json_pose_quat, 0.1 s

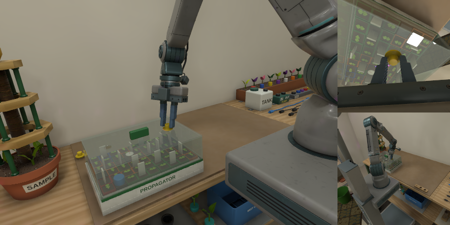R 421 227 939, -11 22 -97, -87 -50 -1, 23. Camera -148 527 1206, 83 -45 -34, -50 -86 -7
{"arm": {"position": [0.421, 0.227, 0.939], "rotation": [0.069, -0.860, 0.495, 0.105], "gripper": 0.023}}

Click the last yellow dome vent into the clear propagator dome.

{"arm": {"rotation": [0.069, -0.860, 0.495, 0.106], "gripper": 0.032}}
